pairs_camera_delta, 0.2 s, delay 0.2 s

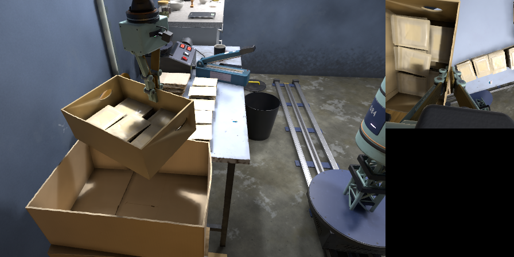R -129 -114 827, 3 79 62, 56 -52 64, 4. Base. Camera 1409, -2 -80 -61

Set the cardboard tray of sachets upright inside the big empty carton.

position x=-27 y=+35 z=-49 rotation rx=-1.2 ry=-13.8 rz=-8.7 grip=-4 | base forward=+0 left=+0 turn_left=+0.0
